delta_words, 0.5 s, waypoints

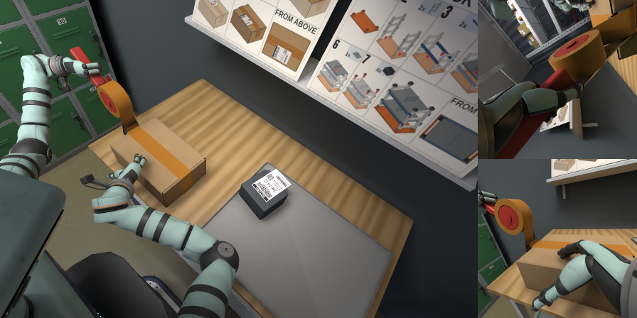R -279 676 418, -56 61 57, 68 -6 73, 81, tips 13 -11 103, 18 89 104, 5 89 106. L -378 544 717, 80 17 58, -58 48 66, 0, tips 69 -38 84, 16 -27 71, 5 -27 68. Base. Camera 793, 9 82 57, 99 -11 0

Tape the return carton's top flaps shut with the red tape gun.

R left 3 down 11 near 1 tipnear 3 tipleft 2 close 8t500500500i501500501m488473499 L right 2 down 5 tipnear 9 ccw 4 tipright 4t490484497i500503494m500502494 B500500500
